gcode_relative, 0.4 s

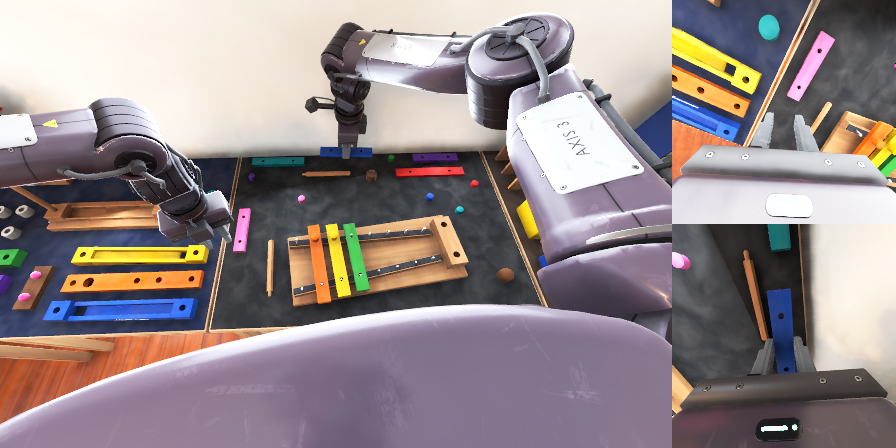R 653 -143 832, 11 -2 -99, 97 -21 11, 27. L 415 190 863, 0 0 -100, 24 -97 0, 30. Base. Camera 122 -11 1372, 48 -9 -87, -19 -98 0

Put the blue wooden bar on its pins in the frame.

T1 G91 G1 X-97.2 Y-15.6 Z8.2 A-0.1 B0.0 C-25.0 S0.0
T2 G91 G1 X0.0 Y-0.5 Z0.1
